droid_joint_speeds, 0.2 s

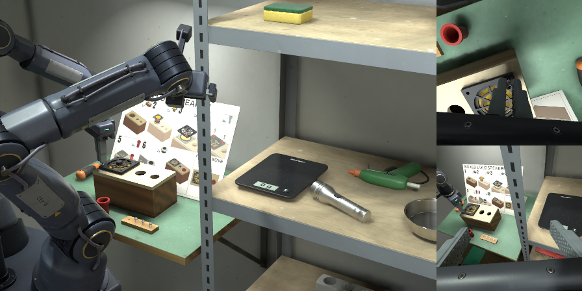R joints 5 -37 -10 105 23 70 128, 298 -283 480, 72 48 -50, 51 -86 -9, 110. L joints -4 30 -1 96 -23 58 -1, 483 218 138, 0 0 -100, 30 95 0, 8. Torso joints 479. Base. Camera -610 -1095 876, 72 57 -39, 62 -79 -2

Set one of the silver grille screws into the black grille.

[0.00, 0.00, 0.00, 0.00, 0.00, 0.00, 0.00, 0.00, 0.01, 0.04, -0.01, 0.01, -0.01, -0.05, 0.00, 1.00, 0.000, 0.000, 0.000, 0.00]
